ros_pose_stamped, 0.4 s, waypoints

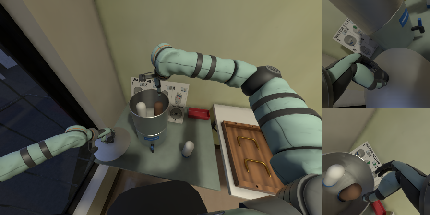R 513 -63 412, 0 0 -100, 100 1 0, 63, tips 13 1 105, 18 77 105, 3 78 105. L 439 230 141, -1 0 -100, -80 59 0, 28, tips 13 -17 105, 18 -58 106, 4 -58 106. Base. Camera 105 -11 725, 67 -11 -73, -16 -99 1
right_pose: {position: {x: 0.5132, y: -0.0634, z: 0.4125}, orientation: {x: 0.705, y: 0.709, z: 0.000, w: 0.000}}
right_gripper: {position: 0.0633}
right_thumb: {thumb_x: 0.0127, thumb_y: 0.0014, thumb_z: 0.1046}
right_index: {index_x: 0.0177, index_y: 0.0770, index_z: 0.1050}
right_middle: {middle_x: 0.0035, middle_y: 0.0776, middle_z: 0.1053}
left_pose: {position: {x: 0.4392, y: 0.2297, z: 0.1414}, orientation: {x: 0.450, y: -0.893, z: 0.000, w: 0.004}}
left_gripper: {position: 0.0282}
left_thumb: {thumb_x: 0.0135, thumb_y: -0.0174, thumb_z: 0.1048}
left_index: {index_x: 0.0180, index_y: -0.0583, index_z: 0.1057}
left_middle: {middle_x: 0.0036, middle_y: -0.0580, middle_z: 0.1057}
base: {forward: 0.0000, left: 0.0000, turn_left: 0.000}

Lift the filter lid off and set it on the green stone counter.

right_pose: {position: {x: 0.5129, y: -0.0634, z: 0.4125}, orientation: {x: 0.705, y: 0.709, z: 0.000, w: 0.000}}
right_gripper: {position: 0.0632}
right_thumb: {thumb_x: 0.0128, thumb_y: 0.0014, thumb_z: 0.1041}
right_middle: {middle_x: 0.0034, middle_y: 0.0782, middle_z: 0.1053}
left_pose: {position: {x: 0.4393, y: 0.2297, z: 0.0689}, orientation: {x: 0.424, y: -0.906, z: 0.000, w: 0.000}}
left_gripper: {position: 0.0136}
left_thumb: {thumb_x: 0.0132, thumb_y: -0.0336, thumb_z: 0.1008}
left_index: {index_x: 0.0167, index_y: -0.0473, index_z: 0.1027}
left_middle: {middle_x: 0.0042, middle_y: -0.0531, middle_z: 0.1037}
base: {forward: 0.0001, left: 0.0001, turn_left: 0.000}
